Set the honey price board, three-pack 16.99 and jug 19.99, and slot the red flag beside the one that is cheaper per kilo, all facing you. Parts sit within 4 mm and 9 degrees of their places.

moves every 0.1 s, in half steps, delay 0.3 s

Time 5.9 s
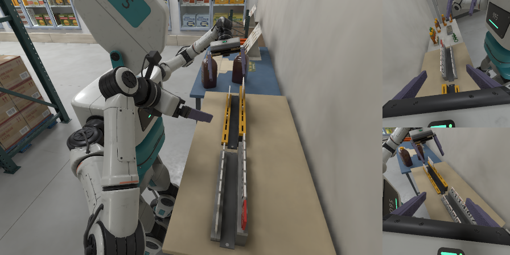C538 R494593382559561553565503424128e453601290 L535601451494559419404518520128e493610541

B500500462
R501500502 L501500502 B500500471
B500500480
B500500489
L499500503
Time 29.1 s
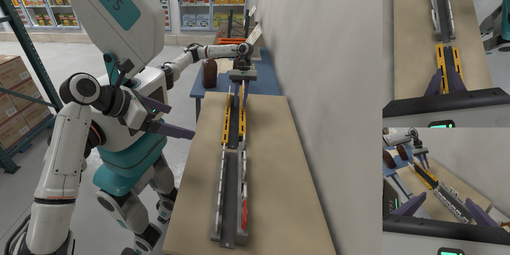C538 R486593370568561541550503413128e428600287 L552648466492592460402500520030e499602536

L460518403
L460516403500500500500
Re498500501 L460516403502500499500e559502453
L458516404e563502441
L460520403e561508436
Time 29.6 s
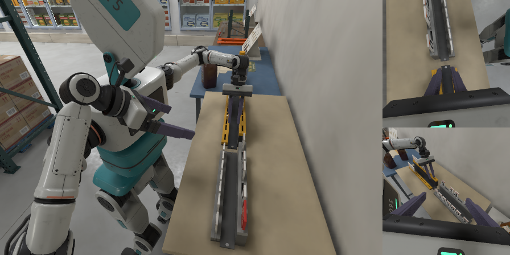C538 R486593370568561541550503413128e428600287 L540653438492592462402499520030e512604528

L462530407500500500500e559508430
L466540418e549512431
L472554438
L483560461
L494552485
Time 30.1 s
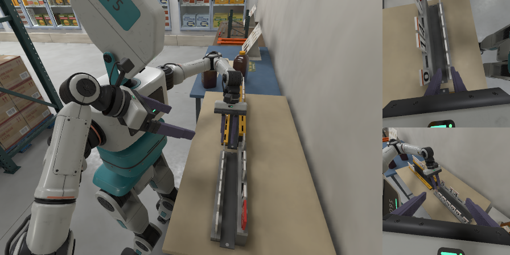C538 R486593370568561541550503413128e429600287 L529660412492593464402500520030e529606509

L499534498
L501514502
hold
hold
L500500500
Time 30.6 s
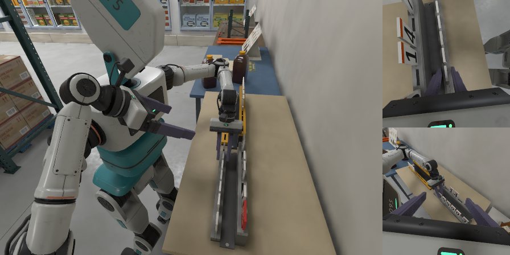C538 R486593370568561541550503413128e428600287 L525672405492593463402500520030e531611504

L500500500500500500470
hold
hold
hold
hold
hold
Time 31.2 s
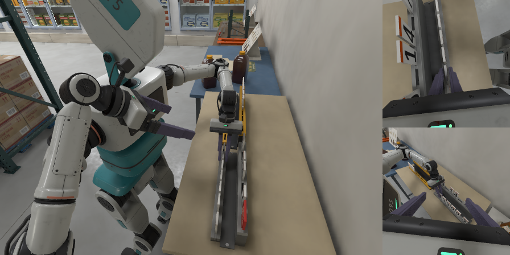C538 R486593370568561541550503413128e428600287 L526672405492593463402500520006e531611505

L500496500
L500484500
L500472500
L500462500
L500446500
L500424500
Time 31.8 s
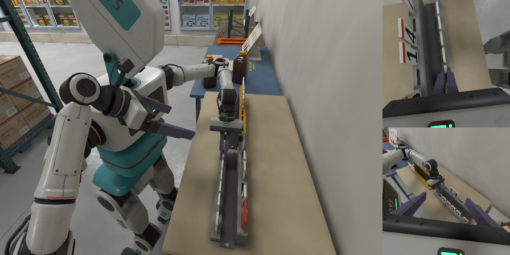C538 R486593370568561541550503413128e428600287 L526669405492593463402500520006e531610505

L503410505
L509406520
L519416542e482464526
L531438567
L540464583
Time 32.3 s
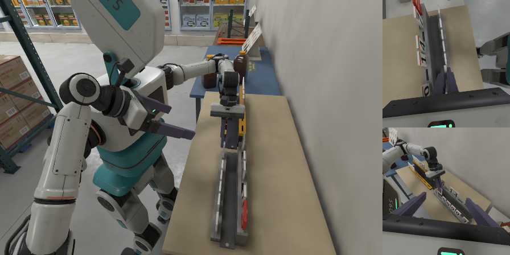C538 R486593370568561541550503413128e428600287 L527648407493593463402500520006e531603505

L545486592
L546500594
L544504595
L545506596
L547506595
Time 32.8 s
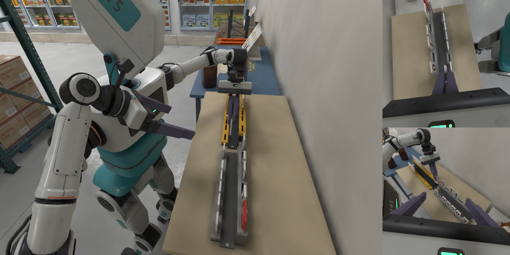C538 R486593370568561541550503413128e429601287 L538639429492592463402500520006e519601521

L546506594
L544506595
L544506595
L546508594
L544516590
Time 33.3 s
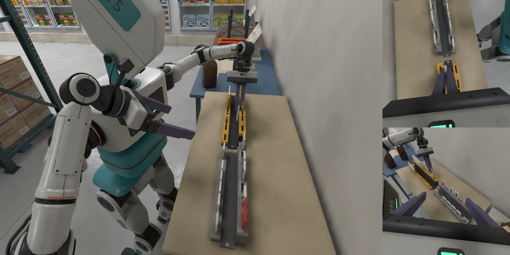C538 R486593370568561541550503413128e429601287 L550640456492592463402499520006e506603532

L538528580
L527536556
L515538526
L504530507
L500514500
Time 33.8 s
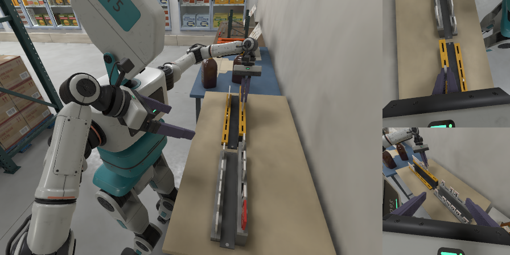C538 R486593370568561541550503413128e429601287 L561646478492592463402499520006e501603535

hold
hold
L502502499
L502506499
L501510497
L499512498
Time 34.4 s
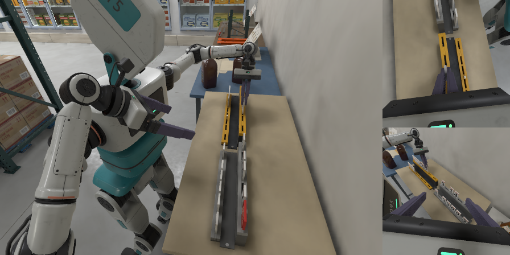C538 R486593370568561541550503413128e429601287 L561650479492593463402500520006e500603536

L500512500
L500510500
L499510498
L499510498
L499512498
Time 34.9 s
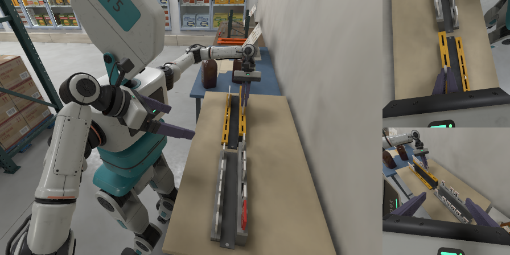C538 R486593370568561541550503413128e429601287 L561653479492593464402500520006e500603536

L499512498
L501508497
hold
hold
L500500500500500500500
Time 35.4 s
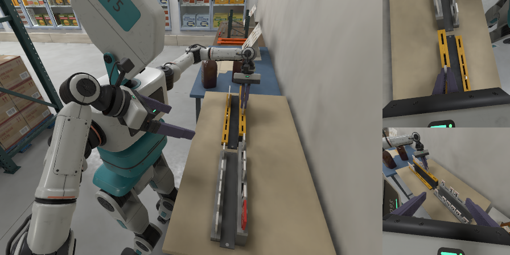C538 R486593370568561541550503413128e429601287 L561656479492593464402500520006e499603536

hold
hold
hold
L502500499500500500524
hold
L500500500
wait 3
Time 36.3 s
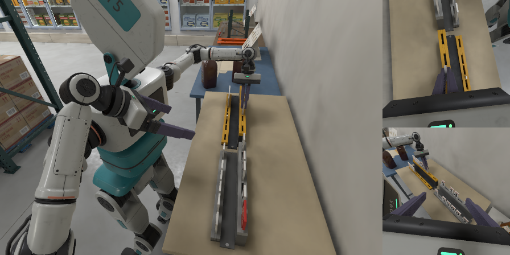C538 R486593370568561541550503413128e429601287 L562656479492593464402500520024e500603536

L500500500
L499484498
L497462495
L487454468
L473462435
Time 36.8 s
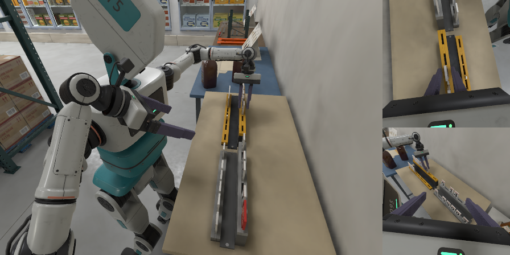C538 R486593370568561541550503413128e429601287 L561654479492593464402500520030e500603536

L464480415
L462498407
L459510406498500501500
L459516406
L459516406
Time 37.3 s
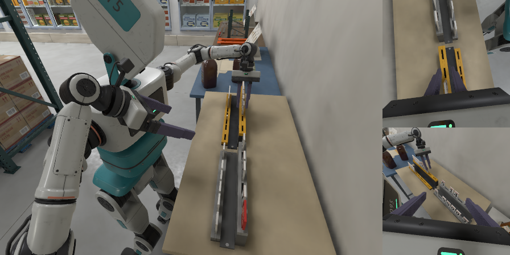C538 R486593370568561541550503413128e429601287 L554647461493593464402500520030e504603533

L461516405
L461516405
L459516406e551504455
L459516406e553500447
L459516406
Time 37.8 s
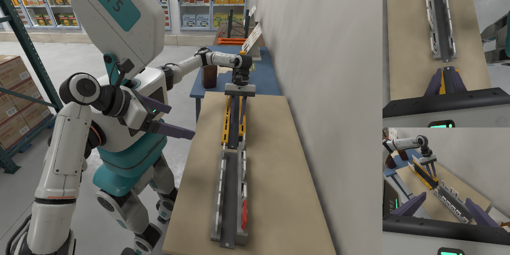C538 R486593370568561541550503413128e429601287 L542651435492593464402500520030e515605525

L459516406
L459516406
L460524408
L462532411
L470544425
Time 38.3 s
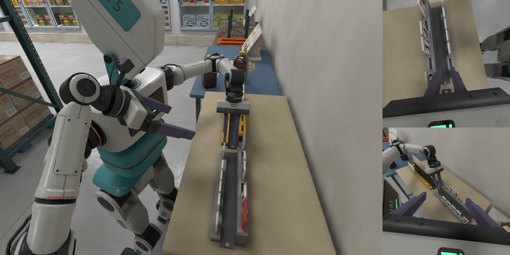C538 R486593370568561541550503413128e429601287 L529657406492593464402500520030e530607507

L478560448
L489558472
L495546491
L500526500
L501508502
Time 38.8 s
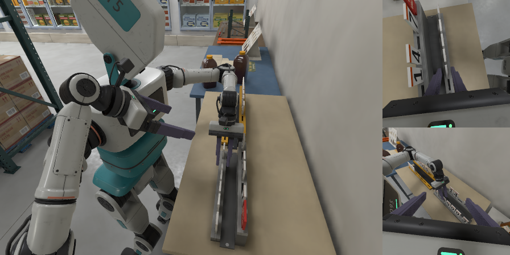C538 R486593370568561541550503413128e429601287 L523669391492593464402500520030e537614490

hold
L500500500
L500500500500500500470
hold
hold
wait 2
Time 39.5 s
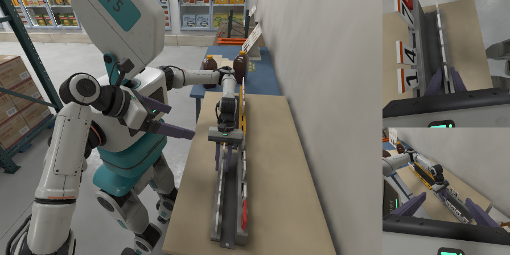C538 R486593370568561541550503413128e429601287 L523673391492593463402500520028e537615490

L500492500
L500482500
L500470500
L501462502
L507450512e500472512
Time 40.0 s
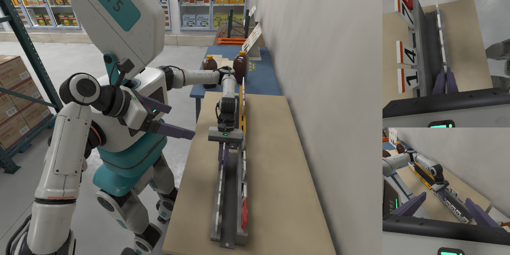C538 R486593370568561541550503413128e429601287 L523671391492593463402500520006e537615490

L514438529e494462526
L524440551e484470550
L533452571
L539466586
L542480591
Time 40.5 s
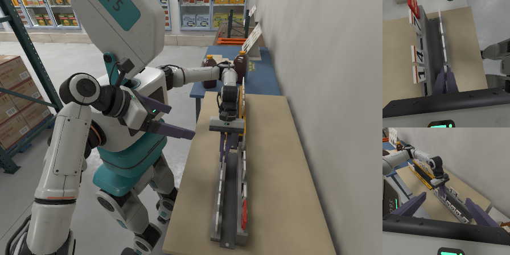C538 R486593370568561541550503413128e429601287 L525658396492593463402500520006e535607496

L544488590
L545490592
L545490592
L543492593
L542490591
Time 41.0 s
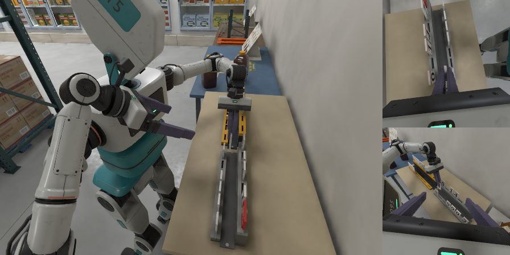C538 R486593370568561541550503413128e429601287 L537650420492593463402500520006e522605517

L542490591
L545492592
L545492592
L542496587
L537502578
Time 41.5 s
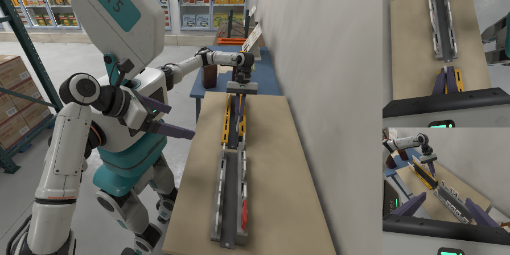C538 R486593370568561541550503413128e429601287 L549648446492593463402500520006e510604530

L527512556
L514522529
L506518510
L501508502
hold
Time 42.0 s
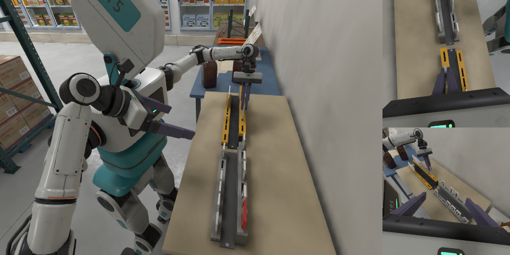C538 R486593370568561541550503413128e429601287 L558649466492593463402499520006e504603533

hold
hold
L500502500
L500506500
L499508498
L499510498
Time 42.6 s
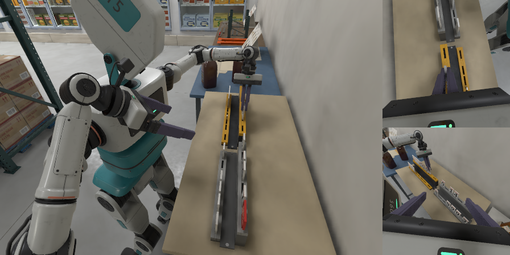C538 R486593370568561541550503413128e429601287 L559651466492593463402500520006e504603533

L500510500
L500510500
L500512500
L500512500
L499512498
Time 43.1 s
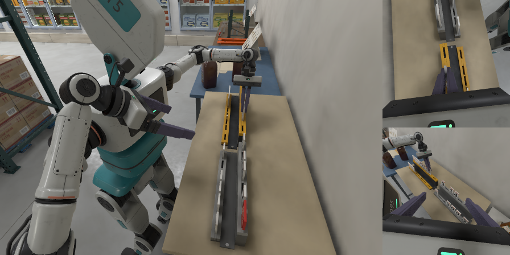C538 R486593370568561541550503413128e429601287 L559653466492593464402500520006e504603534

L499512498
hold
hold
L500502500500500500524
hold
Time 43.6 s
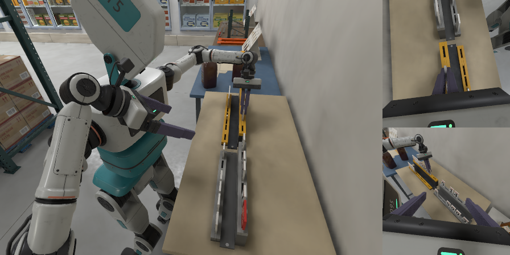C538 R486593370568561541550503413128e429601287 L559656466492593464402500520006e503603534

hold
hold
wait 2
L502494499
L501472497
L497452486
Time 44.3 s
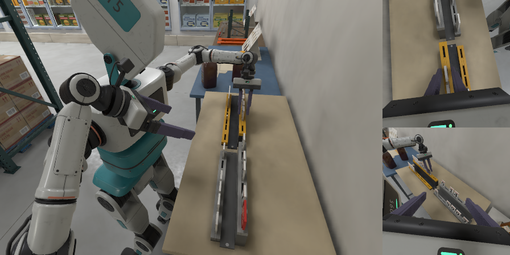C538 R486593370568561541550503413128e429601287 L559656466492593464402500520030e503603534

L490448458
L486456430
L483472413e542500469
Re496498500 L481484405498500501500e545496466
L480492403
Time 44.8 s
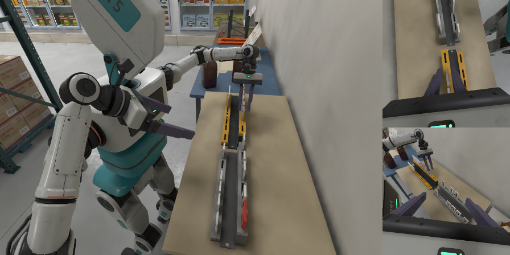C538 R486593370568561541550503413128e429601287 L557645457493593464402500520030e509604530

L481498401
L481500401
L480498403497500499500
Re500502500 L479496402e543496442
L479498402e543492434
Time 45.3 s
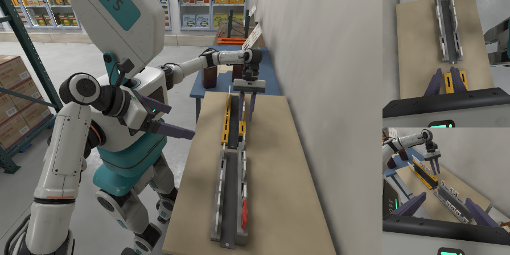C538 R486593370568561541550503413128e428600287 L551643430492593464402499520030e523604517

L482498402
L480502403
L480510403497500499500
L482522411
L489542435
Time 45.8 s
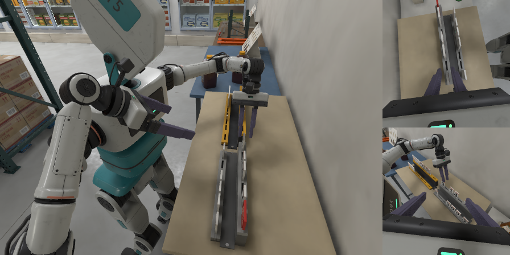C538 R486593370568561541550503413128e428600287 L546643403492593463402500520030e535603497

L492554461
L496548481
L500534496
L501516502498500501500
L501504502
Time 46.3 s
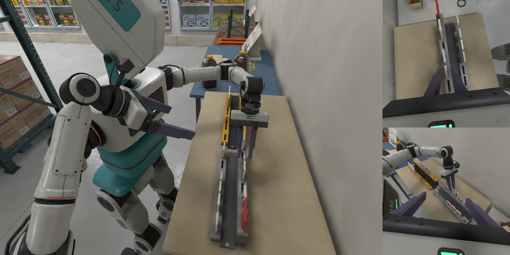C538 R486593370568561541550503413128e428600287 L543654387492592462402500520030e539608485

hold
hold
L500500500500500500470
hold
hold
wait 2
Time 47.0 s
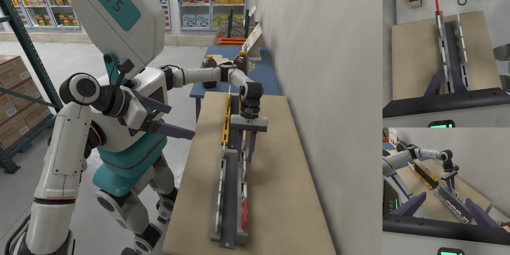C538 R486593370568561541550503413128e428600287 L543656387492592462402500520030e538609486

hold
L500496500
L500486500
L500474500
L500462500
L499450503
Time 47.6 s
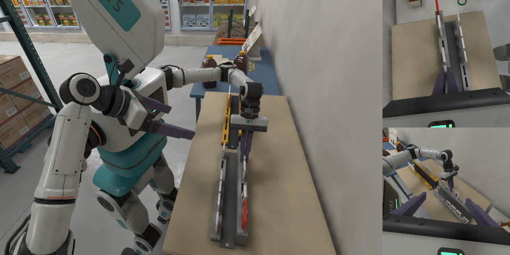C538 R486593370568561541550503413128e428600287 L543655387492592462402500520006e538608486

Re500500500 L499428507e501462497
L501418522
L502426552
L503448579
L504482597
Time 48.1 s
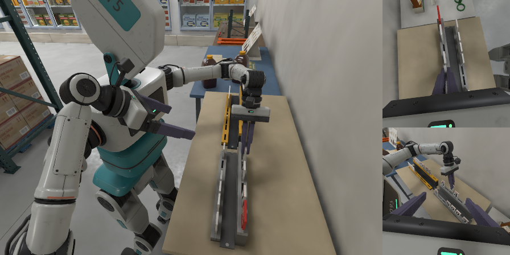C538 R486592370568561541550503413128e428600287 L543638390492592462402500520006e539600486

L503510604
L503524604
L504528601
L504530601
L504530601
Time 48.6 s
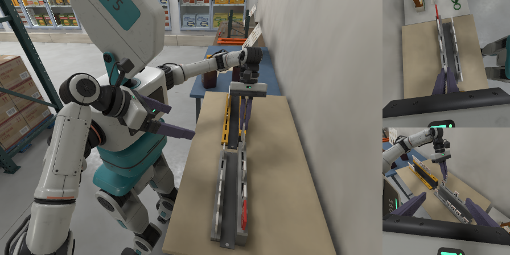C538 R486593370568561541550503413128e428601287 L544633413492592461402500520006e529601508

L502530602
L503530604
L505530603
L504530601
L504530601e431496541
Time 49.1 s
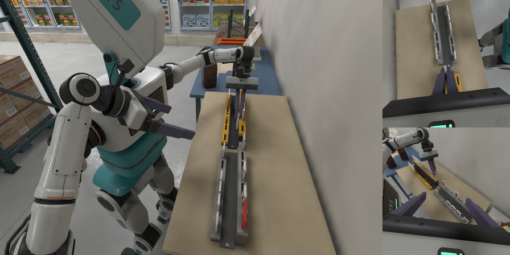C538 R486593370568561541550503413128e428601287 L545641441492592461402500520006e509603530

L505530603e435500532
L505530603
L502530602
L502530602
L505530603
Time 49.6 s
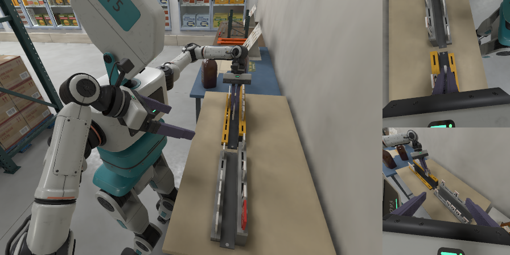C538 R486593370568561541550503413128e429601287 L546650470492592461402500520006e490601540

L505532603
L505532598e473500506
L504534589e486504503
L503534574
L500534546
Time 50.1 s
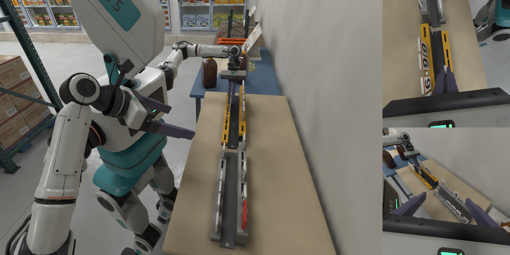C538 R486593370568561541550503413128e429601287 L547659499492592461402500520006e479599543

L500530521
L501516506
hold
hold
hold
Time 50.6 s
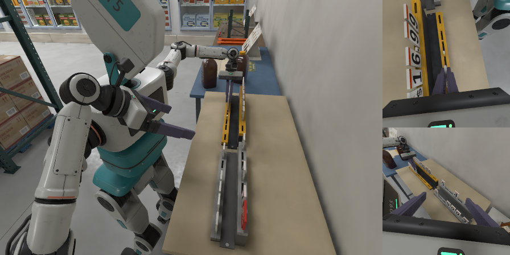C538 R486593370568561541550503413128e429601287 L547667513492592461402500520006e478600543

L502500499
L503502498
L503506498
L500510500
L500510500
L500510500
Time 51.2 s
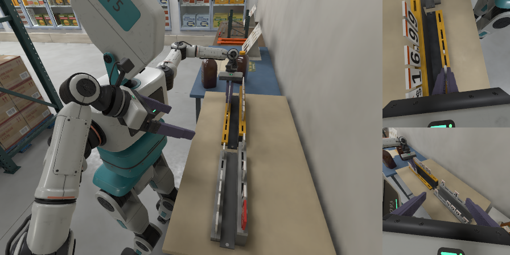C538 R486593370568561541550503413128e429601287 L548668512492592462402500520006e479600543

L500512500
L500512500
L500510500
L500510500
hold
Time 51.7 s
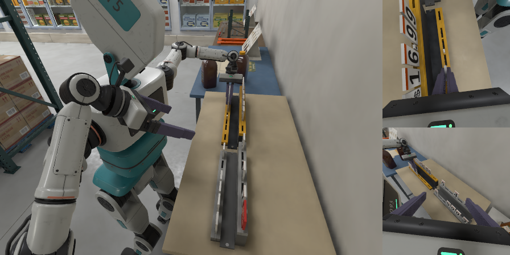C538 R486593370568561541550503413128e429601287 L548671512492592462402500520006e479600543

L500502500
hold
hold
L500500500500500500524
hold
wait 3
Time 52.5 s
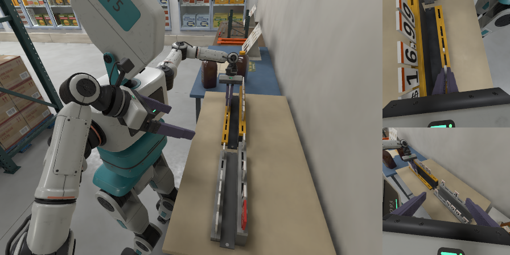C538 R486593370568561541550503413128e429601287 L548673512492592462402500520006e479600543

hold
L499494498
L500470496
L497450483
L489448451
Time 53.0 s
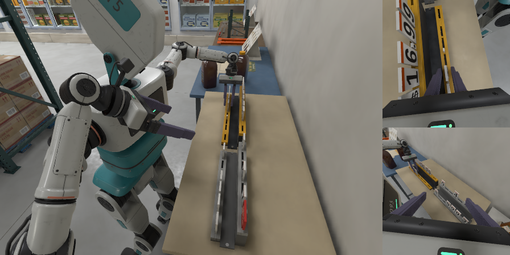C538 R486593370568561541550503413128e429601287 L548672512492592462402500520030e479600543

L483456420e494502501
L480474403e500504500
L479488397e511506499
L480496394
L480498394
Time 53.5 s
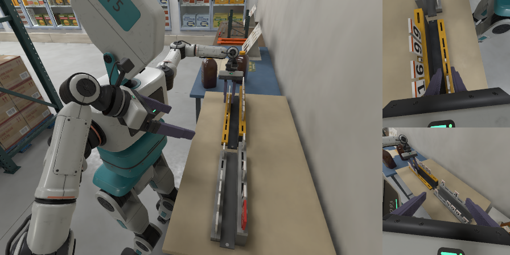C538 R486593370568561541550503413128e429601287 L545661499493592462402500520030e478599543

L477498394
L480498394
L480500394
L480498394
L480498394
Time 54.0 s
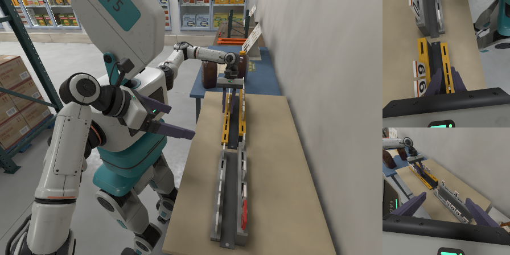C538 R486593370568561541550503413128e429601287 L539660470492592462402500520030e487600541

L480498394
L478498395
L478498395
L480498394e584514432
L480498394e580506423
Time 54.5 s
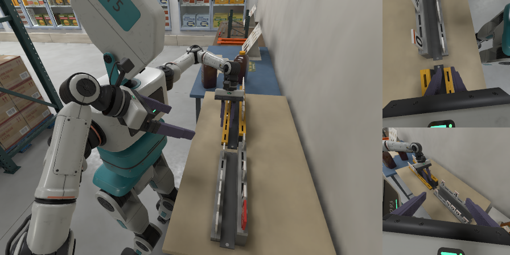C538 R486593370568561541550503413128e429601287 L533659440492592462402500520030e507604531

L480498394e575508412
L478498395e569510402
L478500395e560508398
L481502396e550506396
L480508394e541506392
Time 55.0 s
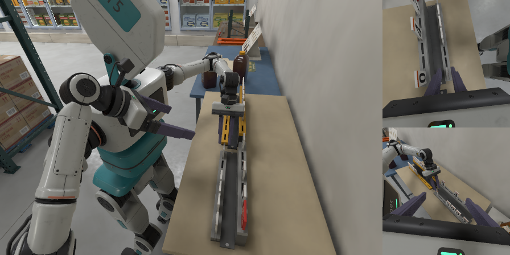C538 R486592370568561541550503413128e429600287 L527659410492592462402500520030e530607507

L480520403
L485540424
L489554449
L495550475
L500538496
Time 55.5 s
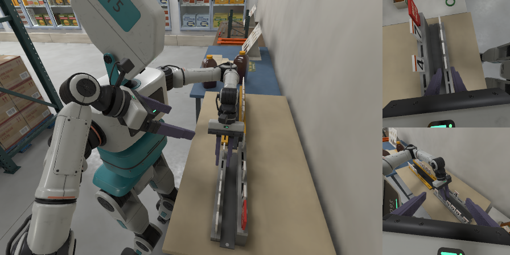C538 R486593370568561541550503413128e429601287 L521662383492592462402500520030e540611480

L501520502
hold
hold
L501500502500500500470
hold
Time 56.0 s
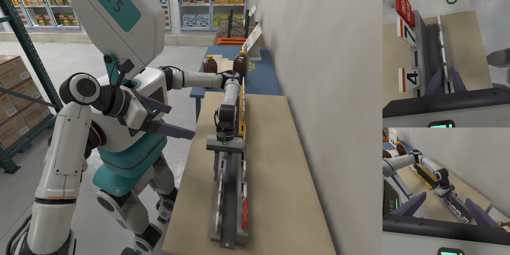C538 R486593370568561541550503413128e429601287 L520672378492592462402500520030e540615477

hold
hold
hold
hold
hold
L500492500
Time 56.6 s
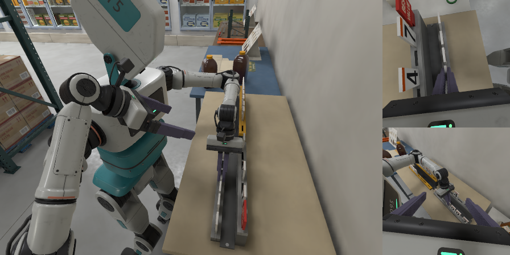C538 R486593370568561541550503413128e429601287 L520672378492592462402500520006e539615477

L500482500
L500470500
L500460500
L503446514
L505434534
L510438559
